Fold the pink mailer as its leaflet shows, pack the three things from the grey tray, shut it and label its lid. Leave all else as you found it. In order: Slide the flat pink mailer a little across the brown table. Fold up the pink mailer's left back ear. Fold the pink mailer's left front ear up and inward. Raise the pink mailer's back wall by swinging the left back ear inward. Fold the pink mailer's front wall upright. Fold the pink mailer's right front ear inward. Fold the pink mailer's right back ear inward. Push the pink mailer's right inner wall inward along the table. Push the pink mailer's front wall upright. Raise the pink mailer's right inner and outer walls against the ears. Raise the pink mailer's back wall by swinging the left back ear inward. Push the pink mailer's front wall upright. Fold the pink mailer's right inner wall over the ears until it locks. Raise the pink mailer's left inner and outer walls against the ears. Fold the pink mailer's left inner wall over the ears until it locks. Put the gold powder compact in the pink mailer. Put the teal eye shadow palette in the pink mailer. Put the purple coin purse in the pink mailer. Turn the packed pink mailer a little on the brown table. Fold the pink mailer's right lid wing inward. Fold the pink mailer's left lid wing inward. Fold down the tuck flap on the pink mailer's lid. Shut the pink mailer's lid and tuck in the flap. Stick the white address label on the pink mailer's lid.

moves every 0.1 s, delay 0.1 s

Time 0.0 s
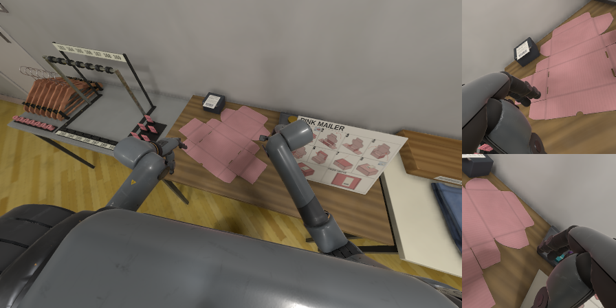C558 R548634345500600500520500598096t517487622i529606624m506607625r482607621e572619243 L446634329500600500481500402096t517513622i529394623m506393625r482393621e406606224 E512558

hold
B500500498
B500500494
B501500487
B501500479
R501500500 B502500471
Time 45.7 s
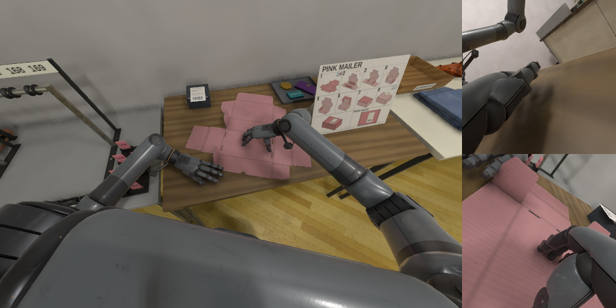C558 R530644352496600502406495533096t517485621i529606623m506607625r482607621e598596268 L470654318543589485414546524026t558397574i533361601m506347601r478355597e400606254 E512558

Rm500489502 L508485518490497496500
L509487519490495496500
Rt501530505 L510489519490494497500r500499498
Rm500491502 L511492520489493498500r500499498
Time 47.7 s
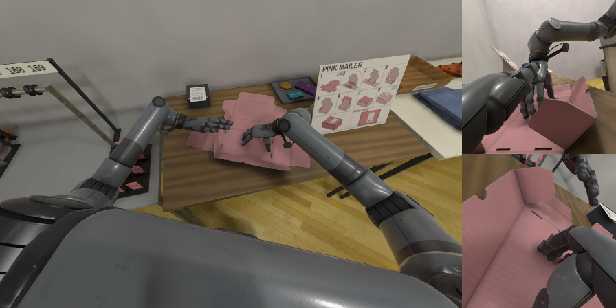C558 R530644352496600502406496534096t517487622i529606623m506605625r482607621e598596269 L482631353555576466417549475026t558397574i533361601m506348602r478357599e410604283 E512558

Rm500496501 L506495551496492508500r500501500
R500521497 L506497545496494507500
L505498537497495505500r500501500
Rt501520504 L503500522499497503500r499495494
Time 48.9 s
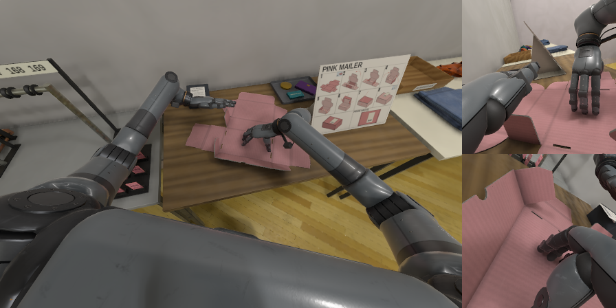C558 R530644352496600502406496534096t517488622i529606623m506606625r482607621e598596268 L485627378549580465415535460027t558397574i533361601m506347601r479362604e420595302 E512558

Rm500499500 L510502510481496498500
Rt501518504 L509501510481496498500
L509501510482495498500
Rt501517504m500500501 L509503511482495498500r500501500
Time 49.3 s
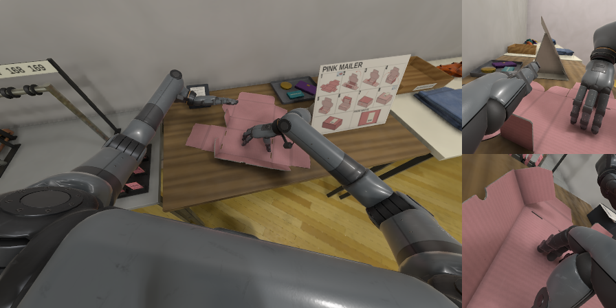C558 R530644352496600502406496534096t517488622i529606623m506606625r482607621e598596268 L489626380554566448419525447027t558397574i533361601m506347601r478358600e427591308 E512558

L509506512482496498500
L508518506486497499500r500497496
Rm500501501 L505532499492499499500
Rt502517504 L499529493498500500500
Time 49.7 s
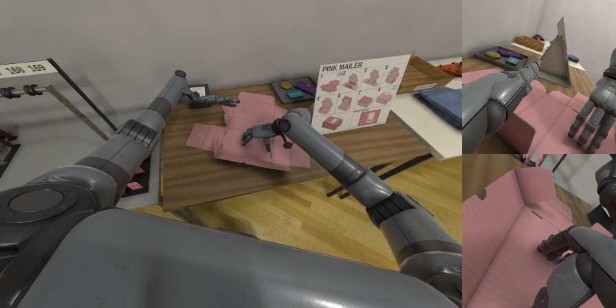C558 R530644352496600502406496534096t517488622i529606623m506606625r482607621e598596268 L493628382559550437422513438027t558397574i533361601m506347601r479361604e437585315 E512558

Rt502516504 L497511488502502500500e474522482
L493502483504503500500e461527475
Rm500501501 L493499480505504499500r500499498
L493498479507506499500r500503503
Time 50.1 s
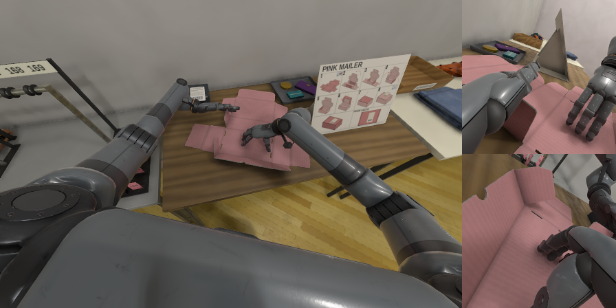C558 R530644351496600502406496533096t516488622i529606623m506606625r482607621e598596268 L492633377558551437421515440027t558397574i533361601m506347601r478355597e433589312 E512558

Rt503515504m500501501 L493499477508507498500r500501500
Rm500501500 L493502476509508497500r500504503
L492507475508508497500r500504503
Rt502514503 L494512474507508497500r500504503
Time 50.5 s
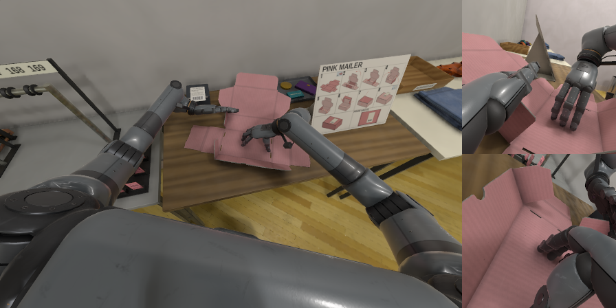C558 R530644351496600502405496532096t517488622i529606623m506607625r482607621e598596269 L489630369555559441418527450027t558397574i533361601m506347601r478354595e423595303 E512558

R501520499t502513503 L496517473507505497500r500504503
L498522473506502497500r500505503
Rt503513503 L498528474505500496500
Rm500500501 L499531478504499497500i500497496r500503501
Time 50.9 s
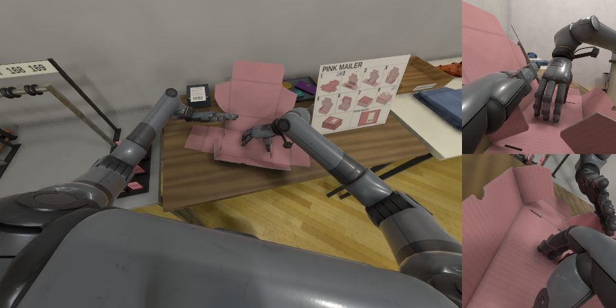C558 R530644352497600502406496533096t516488622i529606623m506608624r482607621e598596269 L487633359556564448417540461027t558397574i533361601m506347601r478353594e417601294 E512558

R501521499 L499524487501500499500r500503503
Rm500500501 L499517495r501504505
Lr501506508
Lr501507509
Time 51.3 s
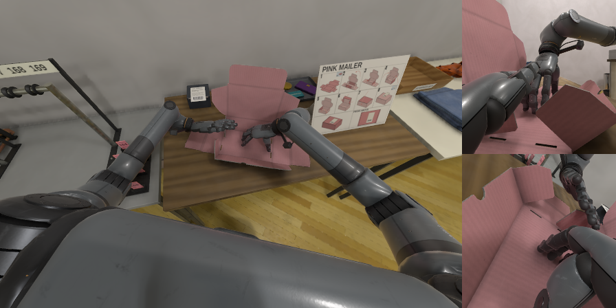C558 R530644352497600502406496533096t516488622i529606623m506607625r482607621e598596270 L487638353560566454420549465027t558397574i533360601m506347601r478351588e415605287 E512558

Lr501507510
Rt504513503 Lr501507511
Lr501508511
Lr501508511
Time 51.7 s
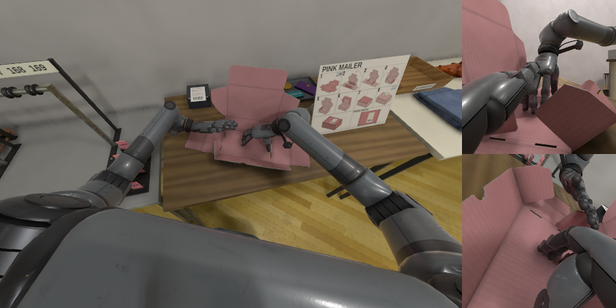C558 R530644352497600502406496533096t516488622i529606623m506607625r482607621e598596269 L487638353560566455420549465027t558397574i533360601m506347601r478352590e415605287 E512558

Rt505512503m500499500 Lr501510512
Rt505511503 Lr501510512
Rt505510503
Lr501509511
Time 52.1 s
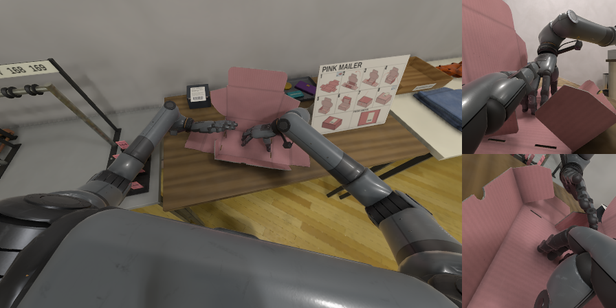C558 R530644352497600502406496533096t516487622i529606623m506607624r482607621e598596270 L488638353560566455420549466027t558397574i533360600m506347601r478354594e415605287 E512558

R501522499t505510503 Lr501507508
Lr501507509
Rt505510503m500500501 Lr501508508
Lr501508509
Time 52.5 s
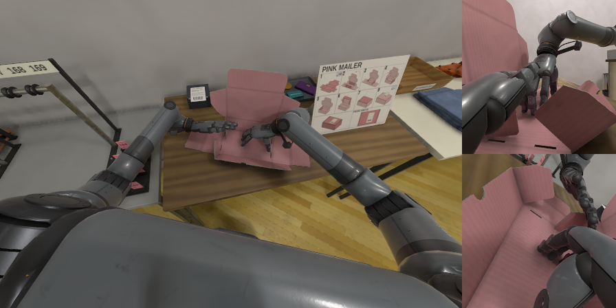C558 R530644352497600502406496532096t516487622i529606623m506607624r482607621e598596270 L488638353560566455420550466027t558397574i533360600m506347601r478355596e415605287 E512558

Rt505510503 Lr501507508
Lr501507507
Rt505509503
Rm500501501
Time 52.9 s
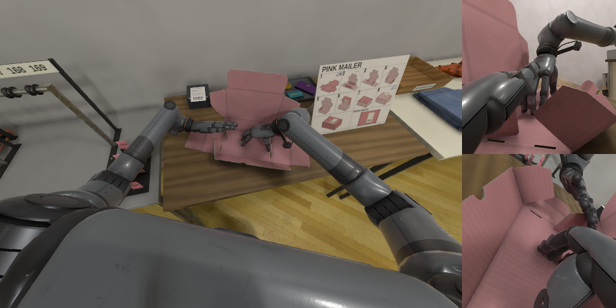C558 R530644352496600502405496532096t516486622i529606623m506606624r482607621e598596270 L488638353560566455420550466027t558397574i533360600m506347601r478355596e415605287 E512558

Lr501507507
R502521499 Lr501506507
R501510497497501503500t505509502 Lr501505506
R499494493
R492480483497503504500t506507502
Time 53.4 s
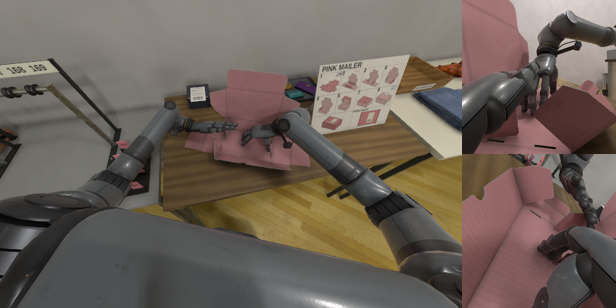C558 R530644352496600501406496533096t516488622i529606623m506608625r482607621e598596269 L488638353560566455420550467027t558397574i533360600m506347601r478356597e415605287 E512558

R484470471497505505500t502501500
R480470463495506504500t497494499m500500499 Lr501507508
R479473462495505503500t496493498
R477480461496504502500t497494498
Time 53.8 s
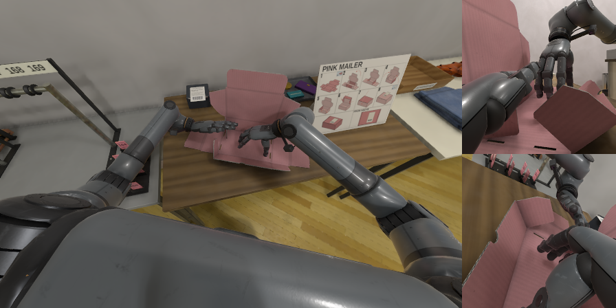C558 R524633339491600497408493539096t521493624i529606623m506607625r482607621e602596262 L488638353560566455420550467027t558397574i533360600m506347601r478355596e415605286 E512558

R475488458497503501500
R473496456t499499500 Lr501508509
R472501456
R471510463
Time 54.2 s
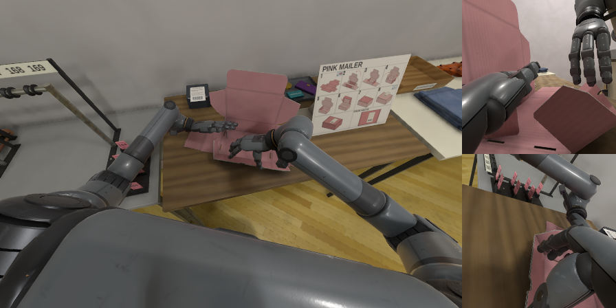C558 R513626320490599494410493543096t518487622i529606623m506607624r482607621e604599255 L488638353560566455420550467027t558397574i533360600m506347601r478355596e415605286 E512558

R470519473 Lr501507508
R472529488
R477535504499500501500 Lr501506507
R486522516 Lr501506507
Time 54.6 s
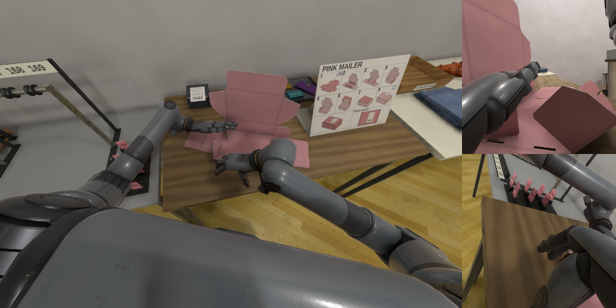C558 R501633307489599494410493543096t517487622i529606623m506607624r482607621e599605250 L488638353560566455420550467027t558397574i533360600m506347601r478355597e415605286 E512558

R496501522 Lr501507507
R503488526 Lr501508508
R505487527
R505490529 Lr501508508
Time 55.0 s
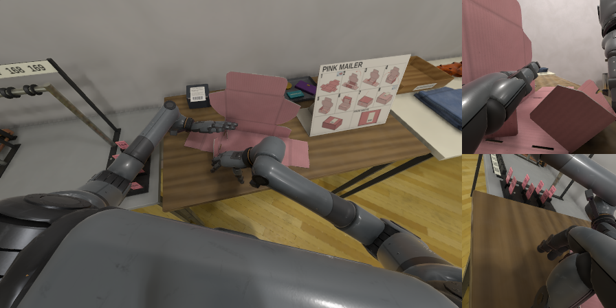C558 R498636314489599493410492543096t517487622i529606623m506607624r482607621e595606255 L488638353560566455420549467027t558397574i533360600m506347601r478356597e415605286 E512558

R506494530
R505499524 Lr501508508
R502502513 Lr501508508
hold
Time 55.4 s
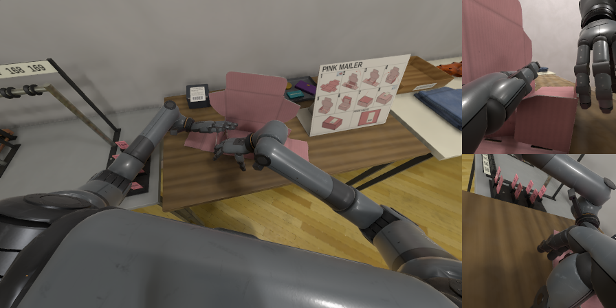C558 R500631324488599494410492543096t517487622i529606623m506607624r482607621e594603262 L488638353560566454420549466027t558397574i533360600m506347601r478357598e415605286 E512558

Rr500500499 Lr501508508
hold
L497514502497498503500
L497519504503498504500r501507507
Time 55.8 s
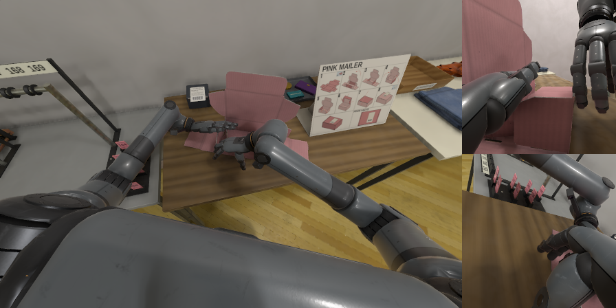C558 R500631324488599494410492543096t517487622i529606623m506607624r482606621e594603262 L488638353560566455420549466027t558397574i533360600m506347601r478358599e415605286 E512558

Rr500502500 L496521506507497504500
L495522506508497504500r501506507
L495522507508497504500
R501503503499500499500 L495522507508497504500
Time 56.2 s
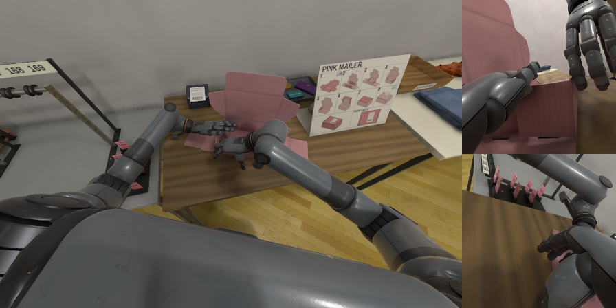C558 R500632324488599494410492543096t517487622i529606623m506607624r482608621e594603262 L487642355560575470420554475027t558397574i533360600m506347601r478356596e415606284 E512558

L495522507508497504500r501507509
L496523507509497504500e498501496
Rr500499500 L497524504505498504500r501507508
Lr501509510
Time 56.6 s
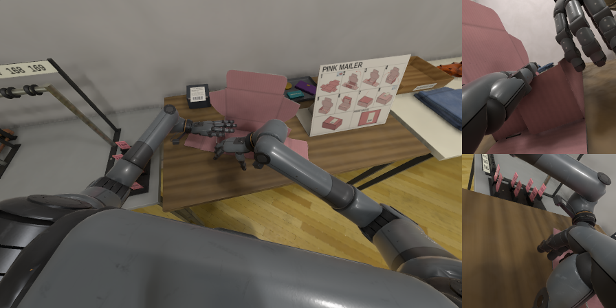C558 R500632324489599494410493543096t517487622i529606623m506607624r482608621e594603263 L486644360560580488420558485026t555396574i533360600m506347601r478353595e414607282 E512558

Lt504502500r501510511
L498521498t505502500r501508509
Lt507503500
Lt509503500
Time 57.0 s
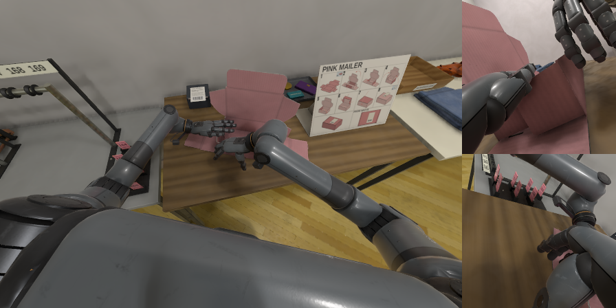C558 R500632324489599494410493543096t517487622i529606623m506607624r482607621e594603263 L486644360559580489420558485025t552395574i533360600m506347601r478354596e414607282 E512558

Lt510504500r501509509
hold
Lr501509509
Lt507503501
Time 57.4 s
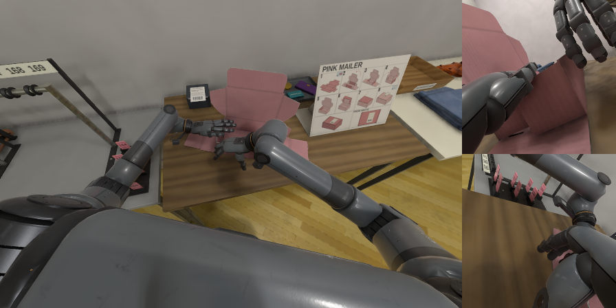C558 R500632324489599494410493543096t517487622i529606623m506607624r482607621e594603262 L486644360559580489420558485026t555396573i533360600m506347601r478356597e414607282 E512558

Lr501508509
hold
Lt507503501
Lt508504501
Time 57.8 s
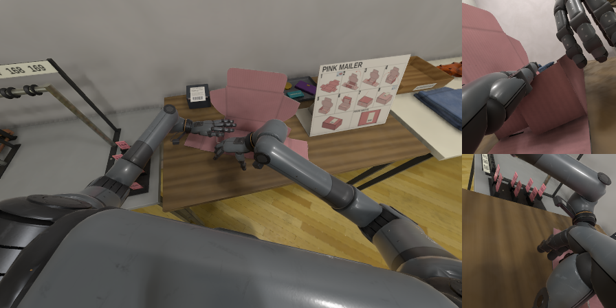C558 R500632324489599494410493543096t517487622i529606623m506607624r482607621e594603263 L486644360559580489420558484026t557396574i533360600m506347601r478355596e414607282 E512558

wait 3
Lt508503500
hold
hold
Lt507503500
Lt507503500
Lr501509510
hold
Li500497496
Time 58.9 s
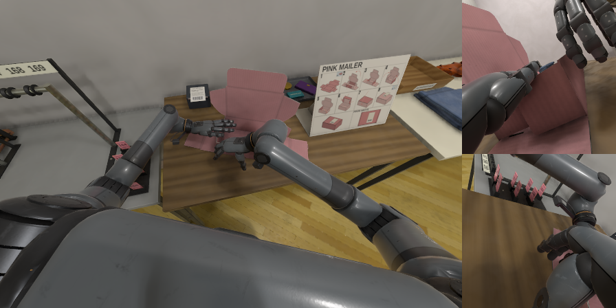C558 R500632324489599494410493543096t517487622i529606623m506607624r482607621e594603263 L486644360559580489420558485027t560397574i533360600m506347601r478355596e414607282 E512558

Lt505503500
hold
Lt505503501
Lt506502501
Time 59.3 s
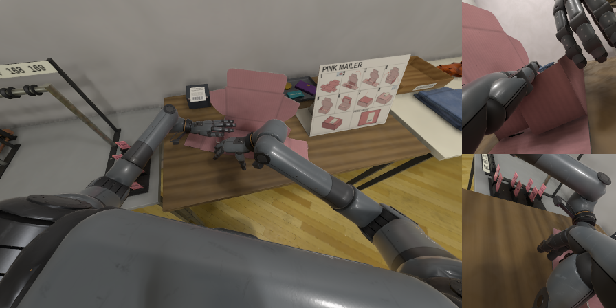C558 R500632324489599494410493543096t517487622i529606623m506607624r482607621e594603263 L486644360560580489420558485027t558397574i533360600m506347601r478355596e414607282 E512558

Lt505502501
Lt505502501
Lt505503501r501509509
Lt506503500
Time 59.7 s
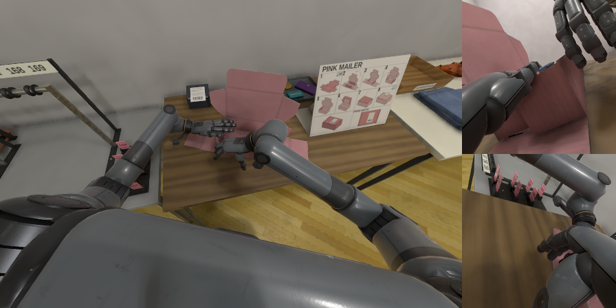C558 R500632324489599494410493543096t517487622i529606623m506607624r482607621e594603263 L486644360560580489420558485027t558397574i533360600m506347601r478355597e414607282 E512558

Lt507503500r501510509
Lt505502500
Lr501509509
Lt506503500r501507507
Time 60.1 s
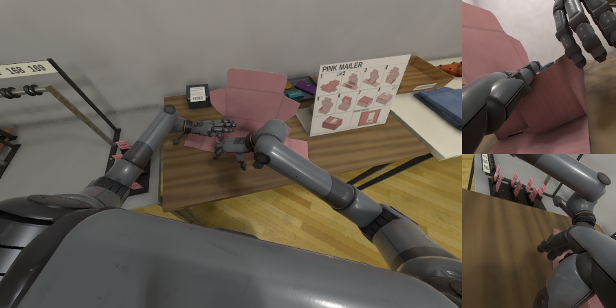C558 R500632324489599494410493543096t517487622i529606623m506607624r482607621e594603263 L486644360559580489420558485027t559397574i533360600m506347601r478358599e414607282 E512558

hold
R506502498500499500500 Lt506503500r501507508
R517502489501498500500e513500483
R532503486501497499500 Lt505502501
